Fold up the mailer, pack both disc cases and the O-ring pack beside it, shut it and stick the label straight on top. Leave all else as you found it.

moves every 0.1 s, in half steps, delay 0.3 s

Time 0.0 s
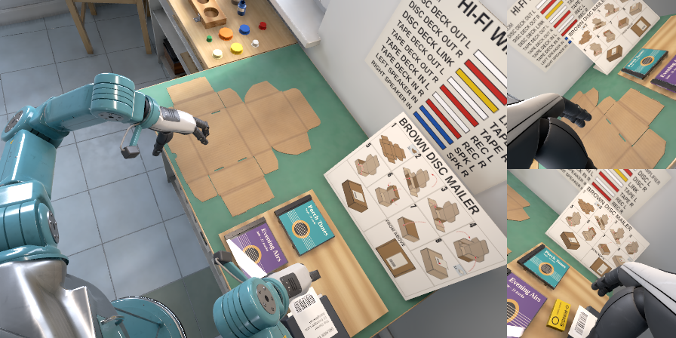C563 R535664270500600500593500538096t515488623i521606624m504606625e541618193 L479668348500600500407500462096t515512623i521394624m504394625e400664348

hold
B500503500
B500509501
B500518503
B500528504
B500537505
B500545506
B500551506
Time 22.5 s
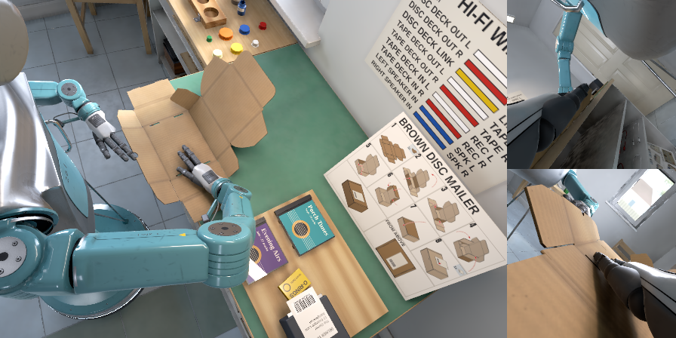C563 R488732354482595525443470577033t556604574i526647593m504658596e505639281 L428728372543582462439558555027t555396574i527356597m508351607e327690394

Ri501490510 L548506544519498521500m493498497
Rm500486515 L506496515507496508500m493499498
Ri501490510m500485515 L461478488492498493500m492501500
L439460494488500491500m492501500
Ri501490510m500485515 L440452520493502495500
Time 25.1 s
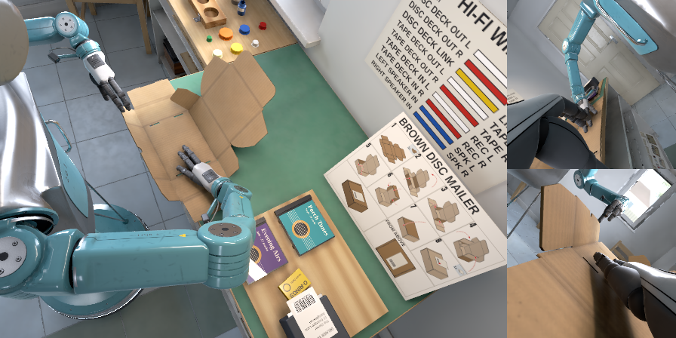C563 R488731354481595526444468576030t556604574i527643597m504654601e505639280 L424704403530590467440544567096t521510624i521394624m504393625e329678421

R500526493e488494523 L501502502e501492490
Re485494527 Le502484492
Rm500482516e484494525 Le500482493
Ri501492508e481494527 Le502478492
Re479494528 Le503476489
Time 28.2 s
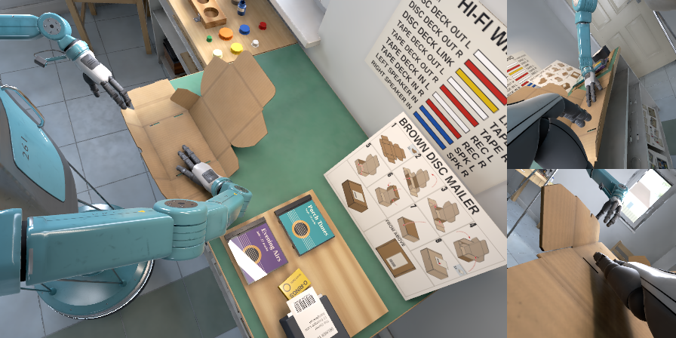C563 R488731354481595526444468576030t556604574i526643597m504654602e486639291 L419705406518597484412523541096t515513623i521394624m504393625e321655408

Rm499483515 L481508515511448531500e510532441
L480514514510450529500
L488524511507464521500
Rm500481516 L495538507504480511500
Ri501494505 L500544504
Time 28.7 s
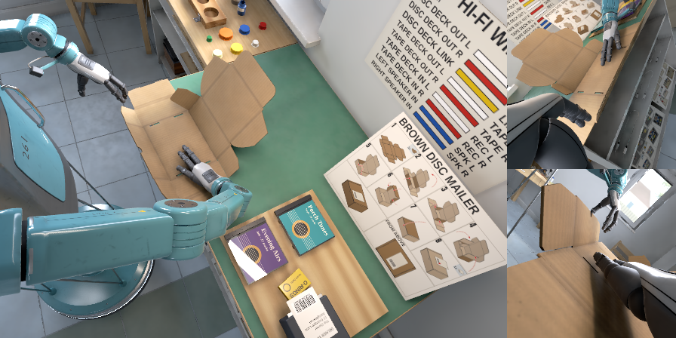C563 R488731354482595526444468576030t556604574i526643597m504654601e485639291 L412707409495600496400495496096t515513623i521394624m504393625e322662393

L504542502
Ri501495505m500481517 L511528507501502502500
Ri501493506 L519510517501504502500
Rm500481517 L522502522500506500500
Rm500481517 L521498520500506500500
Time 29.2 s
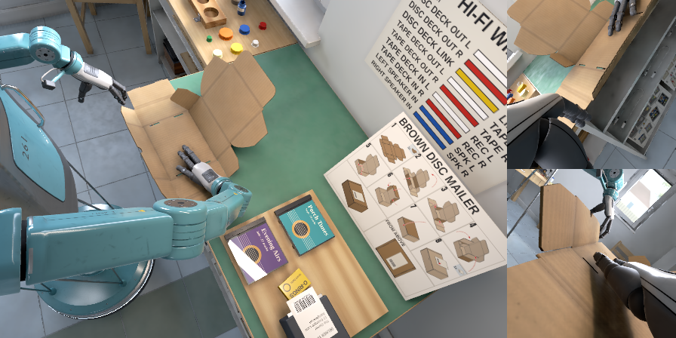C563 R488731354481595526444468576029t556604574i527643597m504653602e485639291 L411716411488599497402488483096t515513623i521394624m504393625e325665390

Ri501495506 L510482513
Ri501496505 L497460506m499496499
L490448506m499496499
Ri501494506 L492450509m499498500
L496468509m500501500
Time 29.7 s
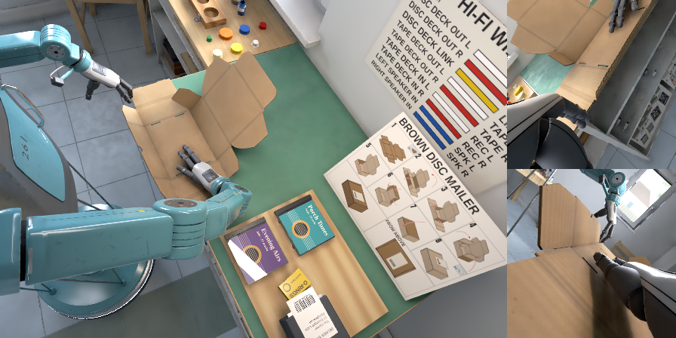C563 R488731354482595526444468576029t556604574i527642597m504653602e485639291 L414714415487599498402487486096t515513623i521394624m505396626e327665396

L500488504m500501500
Ri500495506
hold
hold
Ri501496505
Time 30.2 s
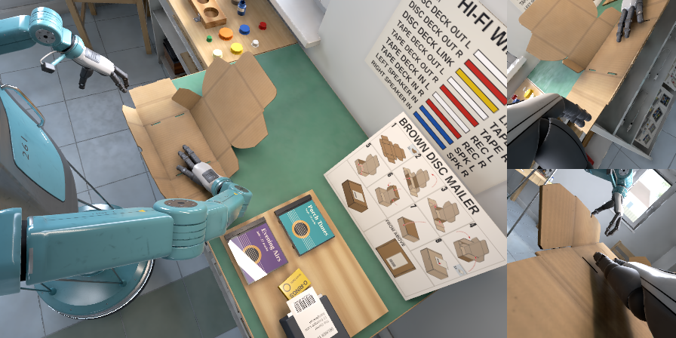C563 R488731354481595526444468576029t556604574i527642597m504653602e485639291 L413705416487599498402487486096t515513623i521394624m504394625e326663398

hold
Rm501482517
Ri501497504
Ri501496504m501481517 L502510496
Rm501482517 L503536485500498500500
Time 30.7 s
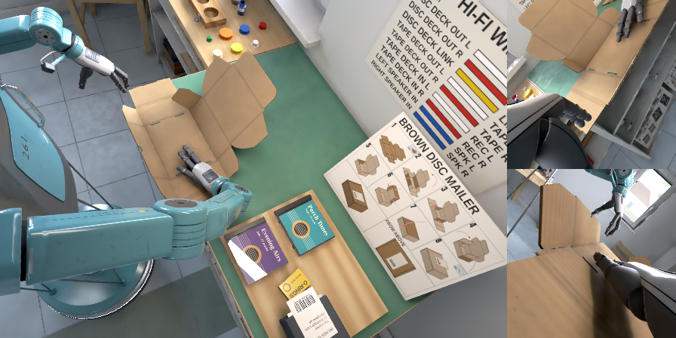C563 R488731354482595526444468576030t556604574i527643597m504654602e485639291 L413705416487599498402487486096t515513623i521394624m504394625e326663398

Ri500495505 L502556480
Ri500497504 L503554485500498500500
L505538497
Ri501497503 L510518510500502500500
Ri501497502 L516504516500506500500
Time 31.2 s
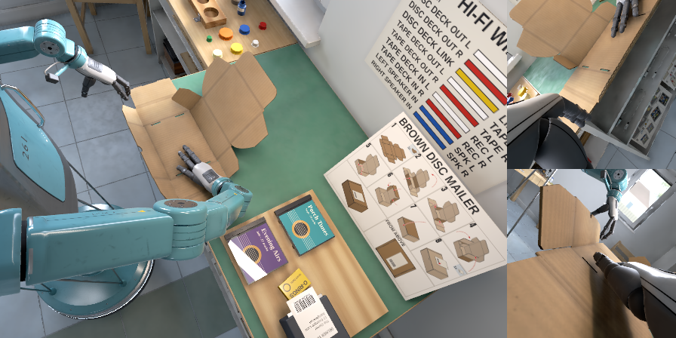C563 R488731354481595526444468576029t556604574i527642599m504653603e485639291 L413714413487599498402487485096t515513623i521394624m504394625e326665394

L518500520500506500500
Ri501497502 L513490515500504500500
Ri501497501m502482515 L502468508m499495500e500498512
L495446503500502500500e493492511
Ri501497501m502483515 L493436504m499495500e494490517
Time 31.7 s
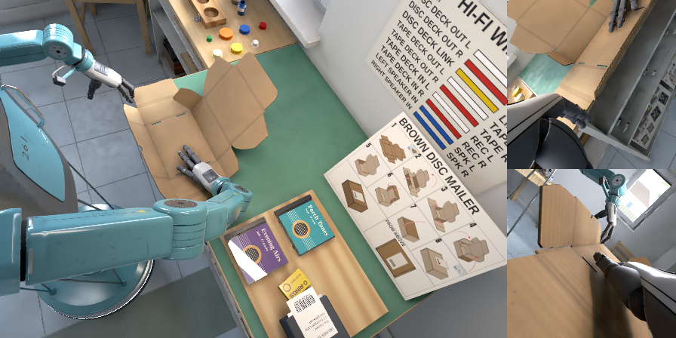C563 R488731354481595526444468577029t556604574i527643598m504653602e485639291 L416716416487599499401487488096t515513623i521394624m505397625e329665397

Ri501496502m502481516 L496444505m500499500
L498470504m500501500
Ri500497502m503481517 L501490502
Ri500498502m503480517
Ri500497503
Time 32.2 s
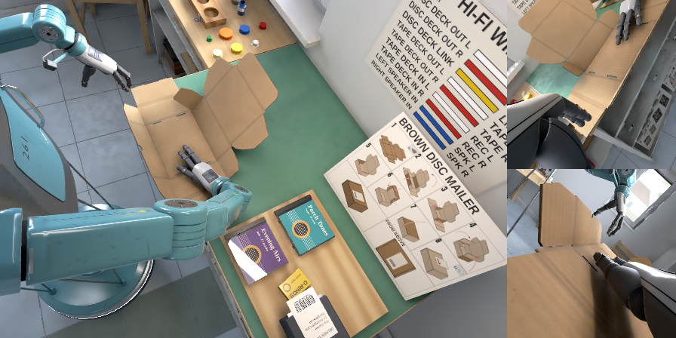C563 R488731354482595526444468577029t556604574i527643596m504654601e485639291 L415703417488599499401488489096t515513623i521394624m504392626e328664400

Ri500497504
Rm503479518
hold
Ri500497504
Ri499497505m503479519
Rm503478519
hold
Rm503479518
Ri499497504
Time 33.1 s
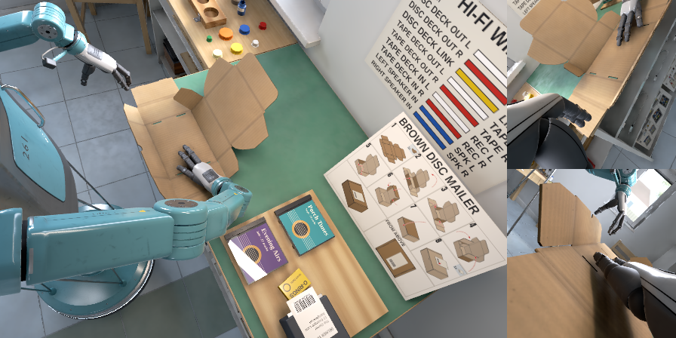C563 R488731354482595526444468577030t556604574i527643596m504654601e486639291 L415703417487599499401487489096t515513623i521394624m504393626e328664401

hold
Rm503479519
hold
Ri500498503
Rm503479518
Ri499497504m503480518
Ri499494506
Ri499494506m503480517
Ri499495505m503479518
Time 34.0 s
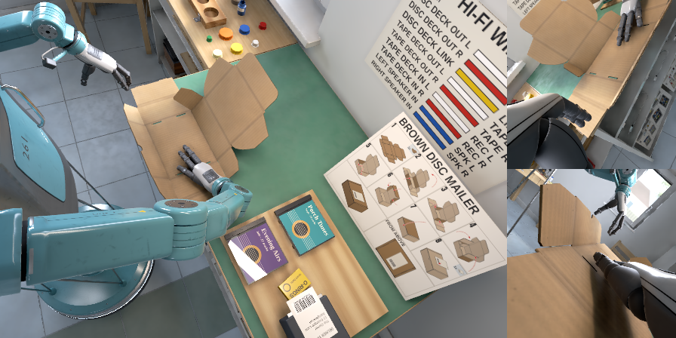C563 R488731354482595526444468577030t556604574i527644597m504654602e485639291 L415703417487599499401487489096t515513623i521394624m504393626e328664401

Ri499497502
Ri500498501
Rm504480517
hold
Ri499499502
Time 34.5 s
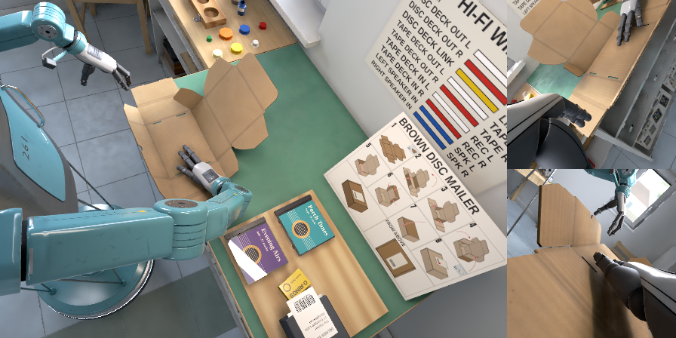C563 R488731354481595526444468577029t556604574i527643597m504653602e486639291 L415703417487599499401487489096t515513623i521394624m504393626e328664401

Rm503479517
hold
Ri499497503 L503500501497498499500
L529488511482486501500
Rm503478518 L563474521461470504500
L583464528447462505500
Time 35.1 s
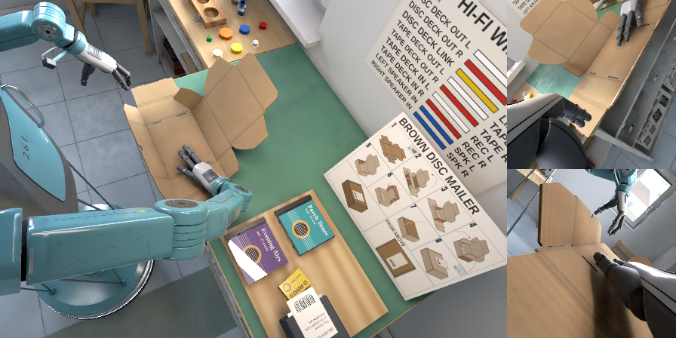C563 R488731354482595526444468577030t556604574i527644596m504654601e486639291 L415703417488599498401487489096t515513623i521394624m504393626e328664401

Ri500497504m504478518 L586462529443460505500
Rm503477519 L585464527443460505500
L586470522446460506500
Ri499497503 L591490514452464505500
L595512505458468503500
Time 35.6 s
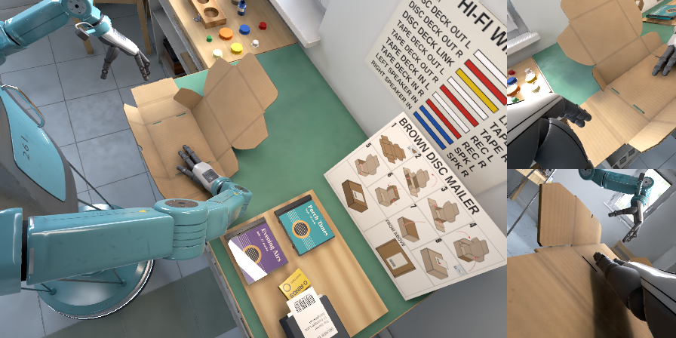C563 R488731354482595526444468577029t556604574i527643597m504653602e486639291 L435694422492587452410473467096t515513623i521394624m504393626e354669411

L598524501463472503500
Rm504477519 L597526500465472504500
Ri500498503m504477520 L597526500465472504500
L595528496464472502500
L578530483473478502500
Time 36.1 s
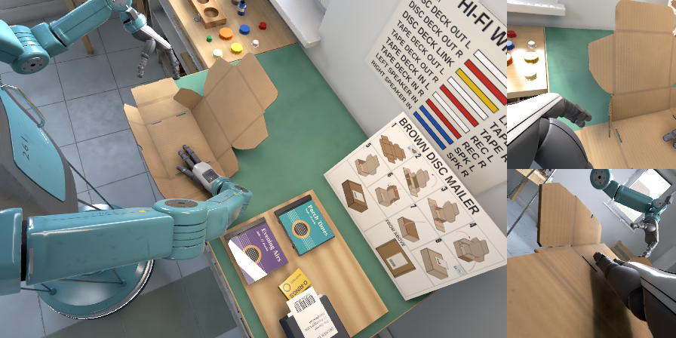C563 R488731354482595526444468577029t556604574i527643597m504653602e486639291 L460694423508561421422454457096t515513623i521394624m504393626e378669411

Rm503477519 L554532466485486502500e527500480
Ri499497503 L533532453494492501500e502510480
L519532445e486514483
L511532443503498494500e475518480
Ri499498502m503478519 L507532448508498486500e464518481
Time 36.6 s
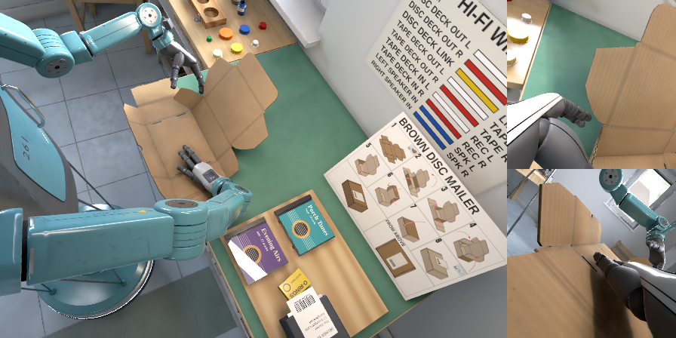C563 R488731354482595526444468577029t556604574i527643597m505653602e486639291 L478701416520543412431443456096t515513623i521394624m504393626e391668407

L498528460513500474500e455522478
L490522474517500465500e448524470
L487518482521500460500e444522475
Rm503478519 L485516486520500459500e445516481
L484514488520500459500e452514477
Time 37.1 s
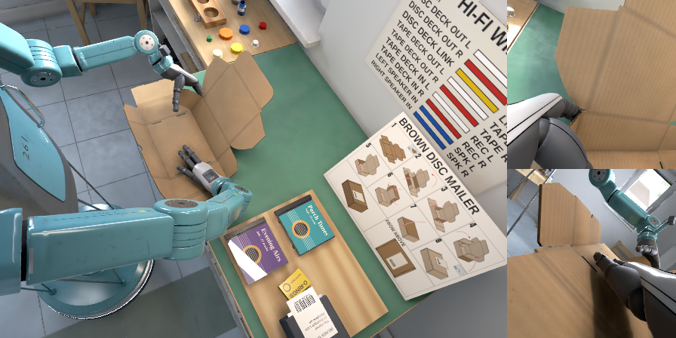C563 R488731354482595526444468577030t556604574i527643597m505654602e485639291 L479708404529547416423460451096t515513623i521394624m504393626e381673401

L485512490520500459500i501500500
Rm503478518 L488510491520500459500e469510474
L488512491521500460500i501501500e475506484
L490520494521500467500e483502491
R499522491 L493526495519500477500e495502491
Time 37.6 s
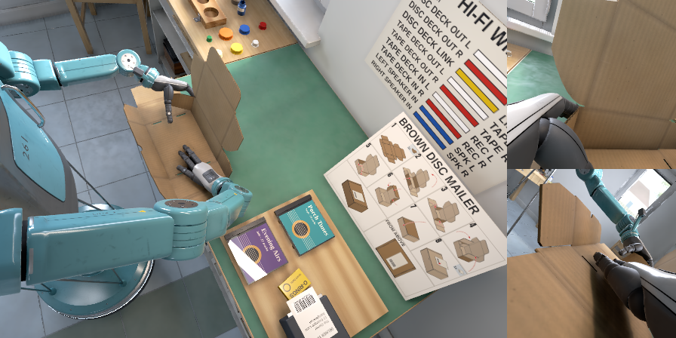C563 R488731354482595526444468577030t556604574i527643597m504654602e486639291 L476711401547548426415501447096t515513623i521394624m504393626e369676395

R500502488 L495530496516502488500i500498499e501502495
R504476484e531454473 L497532495514502496500e503500498
R517460465487504494500i500499501m503479517e539446443 L499528494t493499500i499497499e503500498
R535456441490510494500i501501498m502481513e536450417 L499520494t490500501
R547460422494514497500i501502498m500488508e526458404 Lt482500500i500495498
